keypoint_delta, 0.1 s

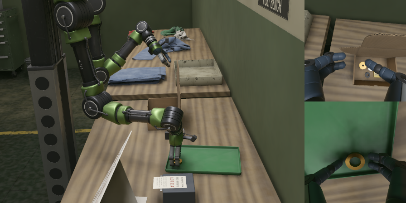R 66 809 1442, 1 100 0, -22 0 -98, 56, tips 0 -37 135, 12 36 136, -12 36 136. L 65 554 2030, 58 81 0, -3 2 -100, 40, tips 0 29 129, 12 -28 130, -12 -28 131. Base. Camera 819, -2 35 94, 100 5 0

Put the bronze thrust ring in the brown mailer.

R500505500500500504498500496t500500500i500500500m500501500 L501500499500501497500501506t500501501i500500500m500500500 B500500500
